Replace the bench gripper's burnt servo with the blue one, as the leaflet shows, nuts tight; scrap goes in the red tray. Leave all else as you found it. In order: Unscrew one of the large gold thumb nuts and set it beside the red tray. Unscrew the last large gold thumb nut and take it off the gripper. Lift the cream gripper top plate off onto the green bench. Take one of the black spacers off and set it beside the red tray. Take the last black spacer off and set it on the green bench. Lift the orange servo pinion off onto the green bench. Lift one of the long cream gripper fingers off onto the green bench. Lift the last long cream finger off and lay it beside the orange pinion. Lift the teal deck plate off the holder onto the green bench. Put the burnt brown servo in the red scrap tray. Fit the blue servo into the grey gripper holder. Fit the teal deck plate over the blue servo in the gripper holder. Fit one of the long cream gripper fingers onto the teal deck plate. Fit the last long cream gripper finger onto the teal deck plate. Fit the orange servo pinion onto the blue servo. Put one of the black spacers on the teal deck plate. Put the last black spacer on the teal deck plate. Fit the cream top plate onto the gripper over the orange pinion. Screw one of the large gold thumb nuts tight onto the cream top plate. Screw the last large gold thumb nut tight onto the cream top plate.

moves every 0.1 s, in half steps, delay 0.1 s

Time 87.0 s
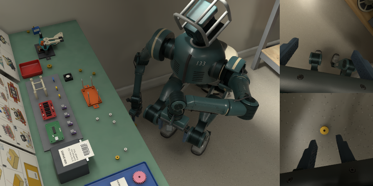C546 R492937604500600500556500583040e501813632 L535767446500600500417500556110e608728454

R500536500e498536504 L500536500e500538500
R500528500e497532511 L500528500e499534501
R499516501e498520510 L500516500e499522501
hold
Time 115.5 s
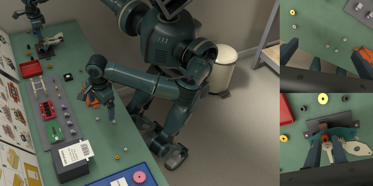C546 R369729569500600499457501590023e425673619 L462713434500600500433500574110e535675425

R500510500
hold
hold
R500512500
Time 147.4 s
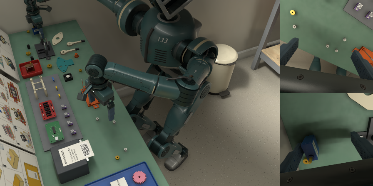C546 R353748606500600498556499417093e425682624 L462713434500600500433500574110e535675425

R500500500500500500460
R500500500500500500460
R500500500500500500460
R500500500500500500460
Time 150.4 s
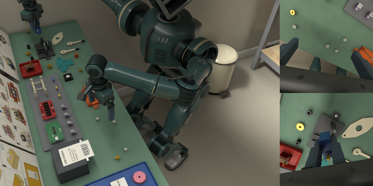C546 R363723578499600499535501594019e426672619 L462713434500600500433500574110e535675425

R514506459499412499500e492498488
R512536466500424500500e492510494
R508568473500442500500
R505578487499468499500
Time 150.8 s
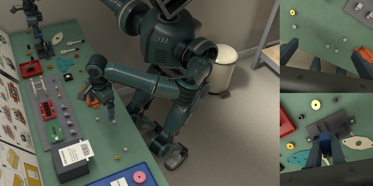C546 R366726569499600499471501596019e424673617 L462713434500600500433500574110e535675425

R502568496
R501546499
R500524500
R500508500
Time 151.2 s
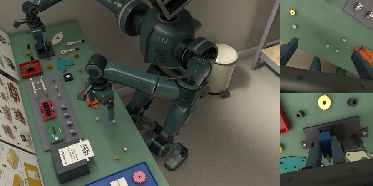C546 R366741567500600498458501591019e422677617 L462713434500600500433500574110e535675425

hold
R500500500
R500500500
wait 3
R501502499500498500500
R500504497
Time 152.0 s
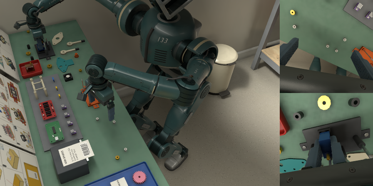C546 R366742567500600498458502591019e422677617 L462713434500600500433500574110e535675425

R500508497
R501510499
R500510500
R500512500
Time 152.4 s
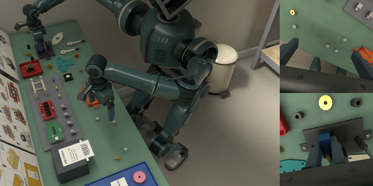C546 R366743567500600498457502590019e422677616 L462713434500600500433500574110e535675425

R500510500
hold
R500502500
hold
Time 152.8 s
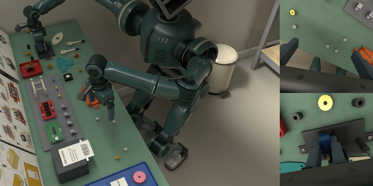C546 R366745567500600498457502590019e422678616 L462713434500600500433500574110e535675425

hold
R500502500500500500511
hold
hold
hold
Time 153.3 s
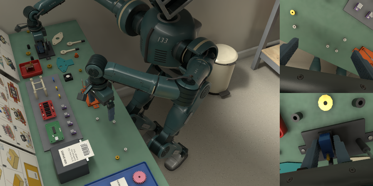C546 R366746567500600498457502590030e422678616 L462713434500600500433500574110e535675425

R500490500
R500462500
R500434500
R500410500
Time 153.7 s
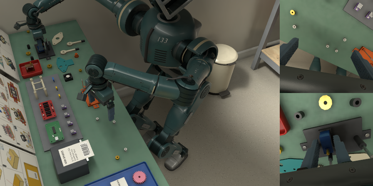C546 R366740567500600498457502590030e422677616 L462713434500600500433500574110e535675425

R510410496e510478502
R539438483e511490512
R567476469501502499526e514500520
R586506460e512510524
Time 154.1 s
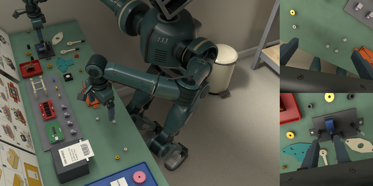C546 R372724565500600498457502590030e424673618 L462713434500600500433500574110e535675425

R592524457
R595530454499500499500
R595534454
R592542457
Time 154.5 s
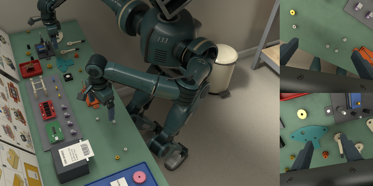C546 R392729555499600499458501591056e426675622 L462713434500600500433500574110e535675425

R579554464
R550568477
R524568488
R509550495
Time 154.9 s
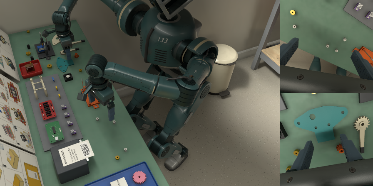C546 R406741549500600499458501591056e426675621 L462713434500600500433500574110e535675425

R501526499
Re498512504
R500502500
hold
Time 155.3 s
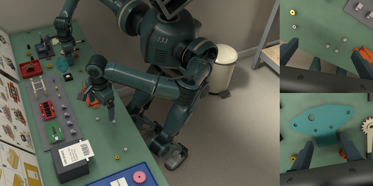C546 R407746548500600498458501591056e424676620 L462713434500600500433500574110e535675425

hold
R500510500
R500518500500498500500
R500520500
